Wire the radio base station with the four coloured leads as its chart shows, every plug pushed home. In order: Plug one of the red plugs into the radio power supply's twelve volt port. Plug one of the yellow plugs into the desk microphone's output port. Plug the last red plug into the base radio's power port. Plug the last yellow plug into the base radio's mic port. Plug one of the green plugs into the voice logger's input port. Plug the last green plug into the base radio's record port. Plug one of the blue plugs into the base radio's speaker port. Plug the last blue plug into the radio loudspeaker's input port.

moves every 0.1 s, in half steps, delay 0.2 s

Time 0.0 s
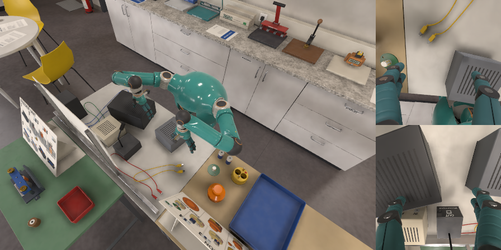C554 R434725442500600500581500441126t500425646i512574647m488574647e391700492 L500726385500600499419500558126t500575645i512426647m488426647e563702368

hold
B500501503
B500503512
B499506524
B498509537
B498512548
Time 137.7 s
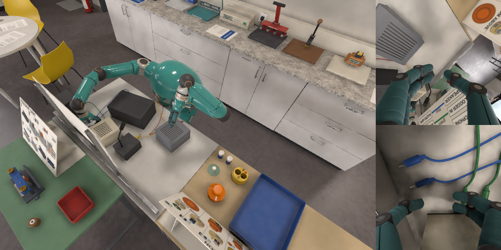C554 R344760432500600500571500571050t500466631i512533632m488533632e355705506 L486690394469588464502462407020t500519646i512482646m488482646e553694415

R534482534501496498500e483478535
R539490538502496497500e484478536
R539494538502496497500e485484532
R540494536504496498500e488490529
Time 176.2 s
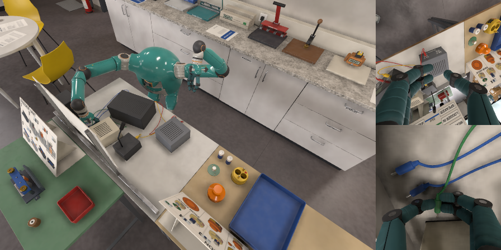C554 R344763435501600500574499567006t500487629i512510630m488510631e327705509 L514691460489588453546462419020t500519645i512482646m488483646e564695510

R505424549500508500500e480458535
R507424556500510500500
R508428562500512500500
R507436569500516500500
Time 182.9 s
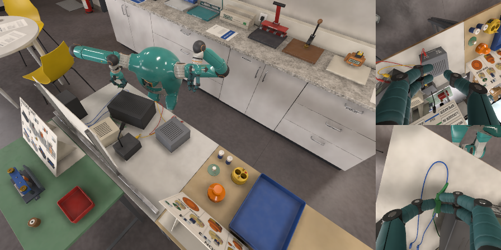C554 R383739513491599507598510482006t500487629i512510630m488510631e318682534 L514691460490588453546462419020t500519645i512482646m488483646e564695510

R551544499493514492500
R544548489489512491500
R537550486489510491500
R532548485492506494500
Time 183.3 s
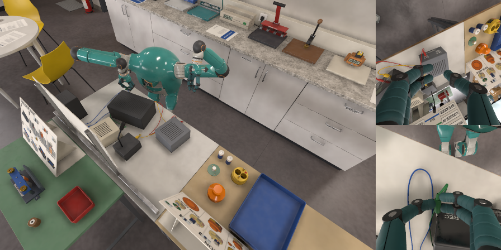C554 R394748513495600504596506471006t500487629i512510630m488510631e324682525 L514691460490588453546462419020t500519645i512482646m488483646e564695510

R527542485494502495500
R520534490495500496500
R511518496497500498500
R503506500
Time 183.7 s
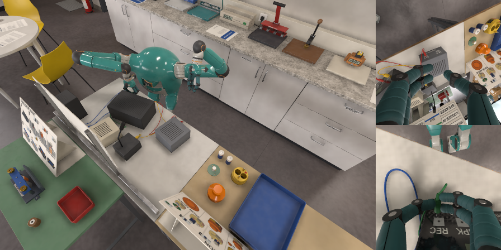C554 R400757510499600499595501469006t500487629i512510630m488510631e328684518 L514691460489588453546462419020t500519645i512482646m488483646e564695510

hold
hold
hold
R495498491
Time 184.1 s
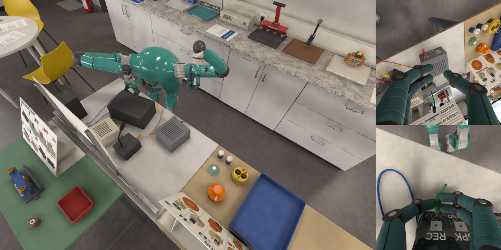C554 R401758510499600498595500468006t500487629i512510630m488510631e328685518 L514691460489588453546462419020t500519645i512482646m488483646e564695510

R491496483501502498500
R489496481
R491498483
R494498485
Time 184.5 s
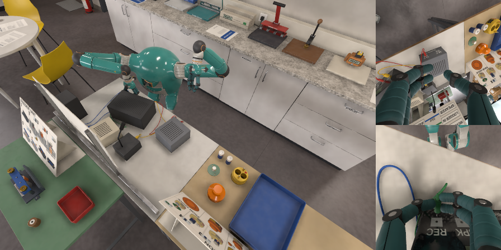C554 R399757507500600499595500468006t500487629i512510630m488510631e326686519 L514691460489588453546462419020t500519645i512482646m488483646e564695510

R496500489
R496500492
R496500492
hold
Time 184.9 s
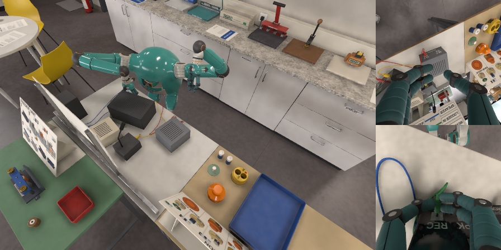C554 R398757505500600499595500468006t500487629i512510630m488510631e326687519 L514691460489588453546462419020t500519645i512482646m488483646e564695510

hold
hold
R498500496
R497500495
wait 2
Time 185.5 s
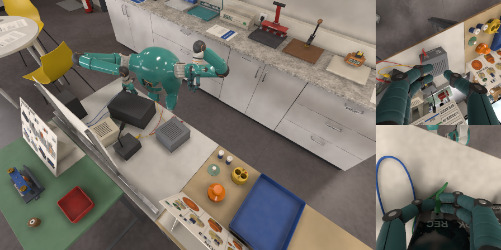C554 R398757504500600499595500468006t500487629i512510630m488510631e325687519 L514691460489588453546462419020t500519645i512482646m488483646e564695510

hold
R499500494
R497500490
R494500488499500502500
R493498487
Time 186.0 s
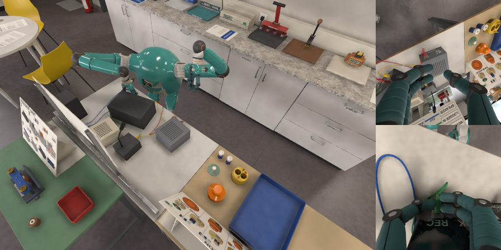C554 R397757504500600499595500468006t500487629i512510630m488510631e325687519 L514691460489588453546462419020t500519645i512482646m488483646e564695510

R494498485497502500500
R492500484
hold
hold
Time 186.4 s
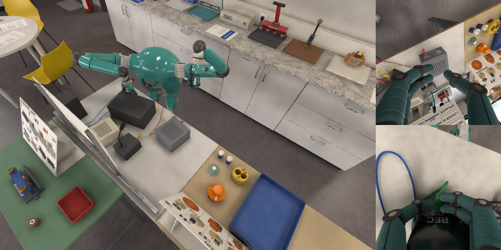C554 R397757502499600498595500467006t500487628i512510630m488510631e325687520 L514691460489588453546462419020t500519645i512482646m488483646e564695510

hold
hold
R496500489
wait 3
R498500493
R500500497
R500500500
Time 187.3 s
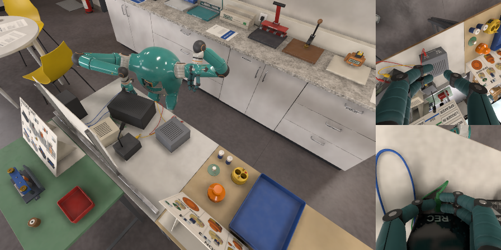C554 R397757502499600498595500467006t500487628i512510630m488510631e325687520 L514691460489588453546462419020t500519645i512482646m488483646e564695510

R502500501500500500500
hold
Rt500505498
Rt500504499
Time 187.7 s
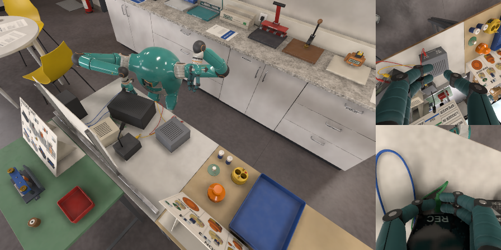C554 R397757502499600498595500468006t500487629i512510630m488510631e325687519 L514691460489588453546462419020t500519645i512482646m488483646e564695510

hold
Rt500504498m500495497
Rt500502499i500499499m500498498
Rt500497500i500505500m500504499
Rt500494501i500508500m500508499
Rt500493501i500508500m500508500
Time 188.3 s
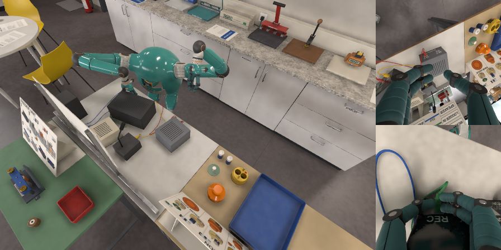C554 R397757502499600498595500467007t500487629i512510630m488510631e325687519 L514691460489588453546462419020t500519645i512482646m488483646e564695510

hold
Rt500498500
hold
hold
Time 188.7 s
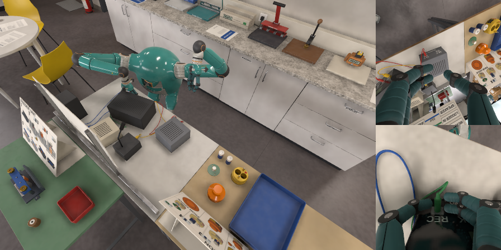C554 R397757502499600498595500467022t500480630i512518630m488519631e325687519 L514691460489588453546462419020t500519645i512482646m488483646e564695510

hold
R500498500
R500486503
R502472504
R502462504
R501458506
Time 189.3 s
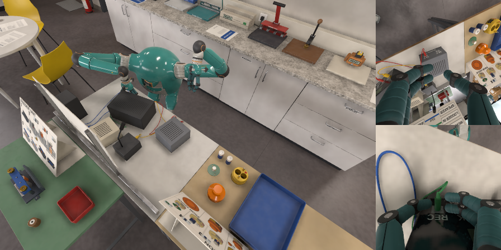C554 R397754503499600498595500467022t500480630i512519630m488519631e325686520 L514691460489588453546462419020t500519645i512482646m488483646e564695510

R502454507497500500500
R504450508496500502500e504472518
R504446508494502501500
R499444507493504502500e503482512
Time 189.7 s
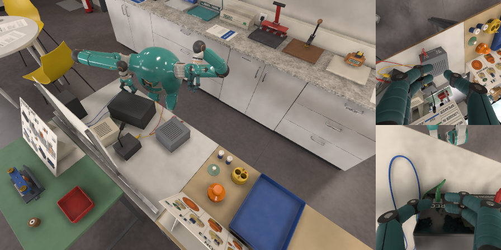C554 R397746504499600496594500467022t500480630i512519630m488519631e325683522 L514691460489588453546462419020t500519645i512482646m488483646e564695510

R487444495492504504500e495496509
R470448477492504504500
R452464455497504500500
R440478440503504500500
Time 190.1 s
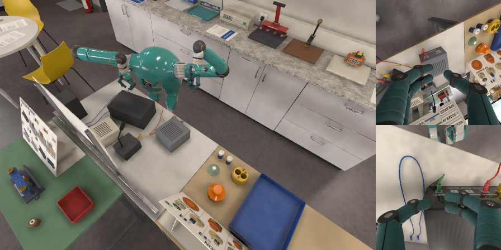C554 R395732502497599490594499465022t500480630i512519630m488519631e324680527 L514691460489588453546462419020t500519645i512482646m488483646e564695510

R432492434
R430498430503504500500e479520514
R430502430504504498500e485514513
R432500431503504500500e491512505
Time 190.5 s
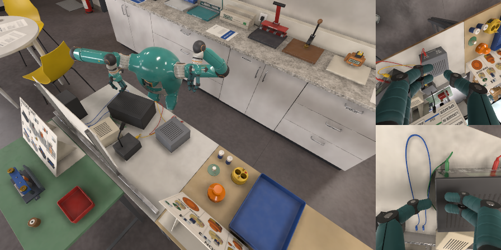C554 R381730489498600492593499462022t500480630i512519630m488519631e319685530 L514691460489588453546462419020t500519645i512482646m488483646e564695510

R430500430503504500500e494514498
R429500429503504500500
R427500428504502498500
R425502424504502498500
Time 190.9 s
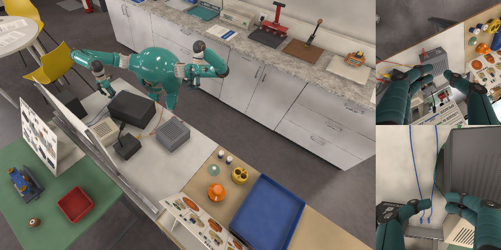C554 R365730474499600496591500459022t500480630i512519630m488519631e317688530 L514691460489588453546462419020t500519645i512482646m488483646e564695510

R422504418503504500500
R420508417503504500500e519508466
R422520421
R429532429
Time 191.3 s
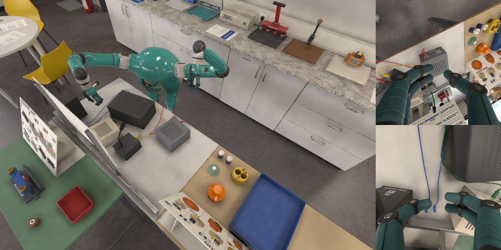C554 R349731457500600500590499457022t500480630i512519630m488519631e320691524 L514691460489588453546462419020t500519645i512482646m488483646e564695510

R440548440499502502500
R453556450
R464556459
R470548464
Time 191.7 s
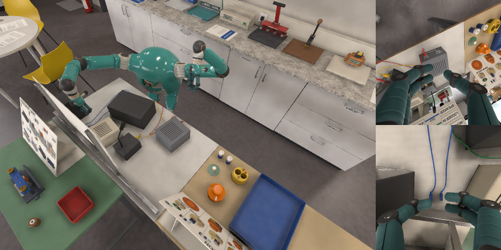C554 R336738445501600500590500456022t500480630i512519630m488519631e322694518 L514691460489588453546462419020t500519645i512482646m488483646e564695510

R477538472
R482530478
R490516487
hold
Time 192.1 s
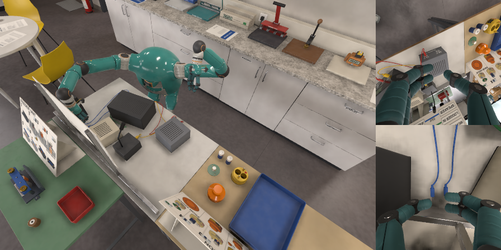C554 R330749438500600500590500456022t500480630i512519630m488519631e325701512 L514691460489588453546462419020t500519645i512482646m488483646e564695510

hold
hold
hold
Rt500492504i500497501m500497501
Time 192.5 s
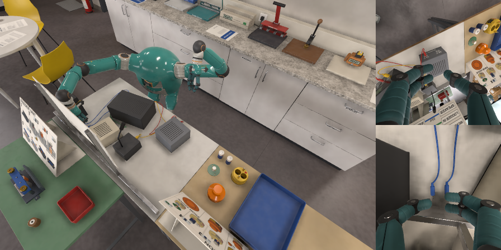C554 R329749437500600500590500456022t500480630i512519630m488519631e325701512 L514691460489588453546462419020t500519645i512482646m488483646e564695510

hold
Rt500492504i500497501m500497501
Rt500494504i500497501m500497501
Ri500497501m500497501
Ri500497501m500497501
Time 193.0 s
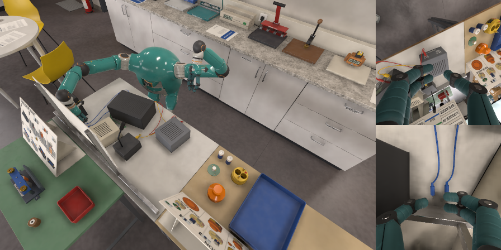C554 R329749437500600500590500456027t500472634i512516631m488516632e325701512 L514691460489588453546462419020t500519645i512482646m488483646e564695510

Rt500499501i500497501m500497501
Ri500497501m500497501
Ri500497501m500497501
Ri500497501m500497501
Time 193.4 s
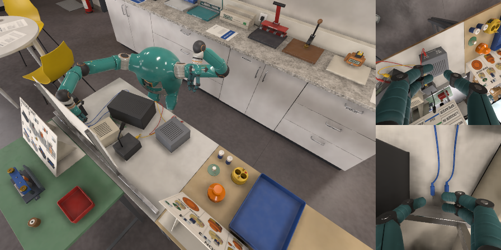C554 R329749437500600500590500456028t500468637i512513633m488513633e325701512 L514691460489588453546462419020t500519645i512482646m488483646e564695510

Ri500497501m500497501
Ri500497501m500497501
R500504500i500497501m500497501
R494516501502502504500t500499501i500497501m500497501e502496497
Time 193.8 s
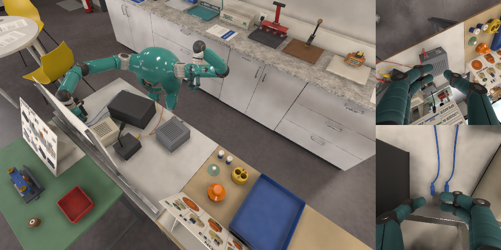C554 R329749437500600500590500456024t500468637i512509634m488509634e325701512 L514691460489588453546462419020t500519645i512482646m488483646e564695510

R489528501504504508500i500497501m500497501
R488536503504504508500m500498501
R489542504505504507500i500499501m500500501
R494538501i500500502m500501502
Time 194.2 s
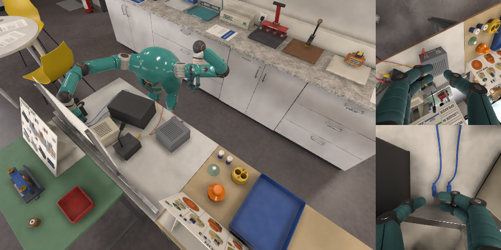C554 R328753438496600501589504455022t500467638i512506635m488506636e325702511 L514691460489588453546462419020t500519645i512482646m488483646e564695511

R501534498i500501502
R512520494i500501502m500501502
R520506490t500499501i500502502m500501502
R524500488i500502502m500501502
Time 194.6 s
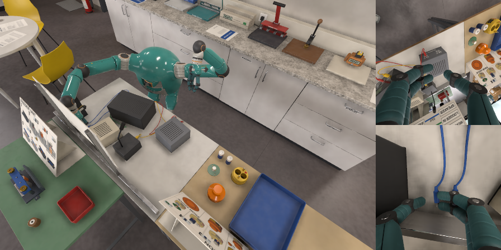C554 R327761438494600503588507454022t500467638i512506637m488507638e325705510 L514691460489588453546462419020t500519645i512482646m488483646e564695510

R520498490t500498502i500502502m500502502
R504488498500494500500t500497503i500502502m500502502
R487478507500488500500t500496503i500502502m500502502
R480474512500486500500t500496503i500502502m500502502
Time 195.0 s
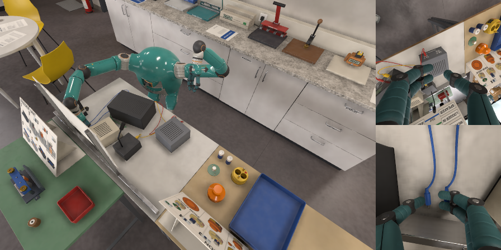C554 R331761436494600503589507454026t500465640i512508640m488508640e327705508 L514691460489588453546462419020t500519645i512482646m488483646e564695511

R483476512500488500500t500495503i500502502m500502502
R488486509500492500500t500495502i500502502m500502502
Rt500495502i500502502m500502502
Rt500496501i500502502m500502502
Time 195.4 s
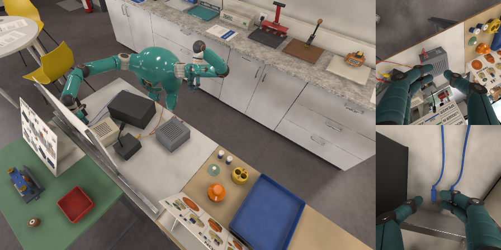C554 R328756438494600503592507462035t500459644i512511642m488511643e325703511 L514691460489588453546462419020t500519645i512482646m488483646e564695510

Ri500502502m500503502
Ri500502502
Ri500502502m500502502
Ri500502501m500502501
hold
R498502499500502500500
R497516498500512500500
